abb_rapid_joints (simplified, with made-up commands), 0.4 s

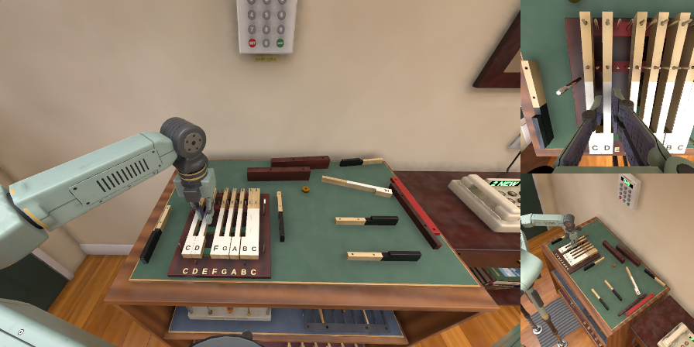R joints -57 104 79 120 72 92 -39, 630 -37 68, 0 -1 -100, -42 -91 1, 13. Torso joints 619. Base. Camera 234 -34 519, 71 -31 -64, -40 -92 0
MoveAbsJ [-57.2,104.2,79.5,119.7,72.3,91.5,-39.5], v10, fine, tool0;
g_MoveTo 13.0;
Set_torso [618.7];
Set_base [0.0,0.0,0.0];

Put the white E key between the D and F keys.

MoveAbsJ [-57.1,104.5,79.0,119.4,71.7,91.9,-39.3], v10, fine, tool0;
g_MoveTo 27.4;
Set_base [-0.1,0.1,0.0];
